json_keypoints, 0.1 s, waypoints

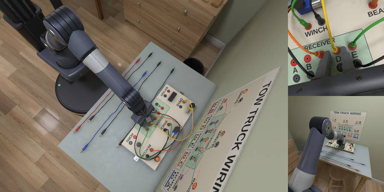R 708 -33 48, 55 0 -83, -1 -100 0, 21. Base. Camera 708 -176 831, -13 29 -95, 80 59 7
{"arm": {"points": [642.4, -33.2, 148.3, 708.6, -12.9, 48.2, 708.3, -54.1, 48.1]}, "base": [0.0, 0.0, 0.000]}

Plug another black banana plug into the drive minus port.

{"arm": {"points": [634.8, -32.3, 158.3, 701.5, -11.8, 58.5, 701.3, -53.1, 58.4]}, "base": [0.0, -0.1, -0.001]}
